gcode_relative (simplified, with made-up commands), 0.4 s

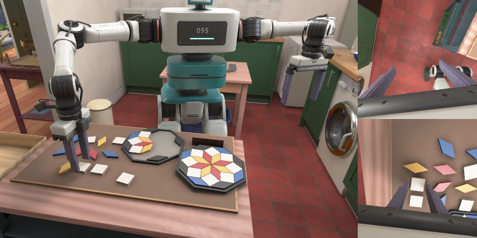R 518 -449 41, 0 0 -100, -95 31 0, 51. L 350 360 166, 0 0 -100, 20 -98 0, 128. Base. Camera 1180 -199 545, -88 9 -48, 10 100 1

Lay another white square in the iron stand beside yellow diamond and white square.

T1 G91 G1 X-1.0 Y0.1 Z-12.6
